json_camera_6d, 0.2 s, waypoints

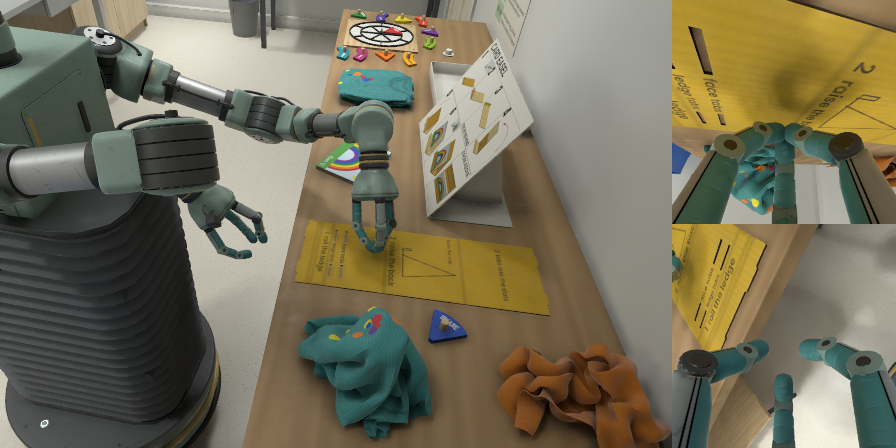R -168 37 959, 61 64 47, -78 40 48, 32, tips 0 -24 147, 21 12 147, -21 12 147. L 79 42 945, 3 100 8, 78 -7 62, 0, tips 0 9 146, 6 -3 147, -7 -3 147. Base. Camera 693, 7 -74 -67
{"right": {"position": [-0.168, 0.037, 0.959], "rotation": [-0.118, 0.656, -0.745, -0.782, 0.401, 0.477], "gripper": 0.032, "thumb": [0.000, -0.024, 0.147], "index": [0.021, 0.012, 0.147], "middle": [-0.021, 0.012, 0.147]}, "left": {"position": [0.079, 0.042, 0.945], "rotation": [-0.627, -0.041, 0.778, 0.778, -0.073, 0.624], "gripper": 0.000, "thumb": [0.000, 0.009, 0.146], "index": [0.006, -0.003, 0.147], "middle": [-0.007, -0.003, 0.147]}, "base": [0.000, 0.000, 0.000]}

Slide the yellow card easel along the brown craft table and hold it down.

{"right": {"position": [-0.167, 0.037, 0.958], "rotation": [-0.118, 0.656, -0.745, -0.782, 0.402, 0.477], "gripper": 0.032, "thumb": [0.000, -0.024, 0.147], "index": [0.020, 0.012, 0.147], "middle": [-0.021, 0.012, 0.147]}, "left": {"position": [0.079, 0.042, 0.945], "rotation": [-0.627, -0.041, 0.778, 0.778, -0.073, 0.624], "gripper": 0.000, "thumb": [0.000, 0.005, 0.145], "index": [0.002, 0.000, 0.144], "middle": [-0.003, 0.000, 0.144]}, "base": [0.000, 0.000, 0.000]}
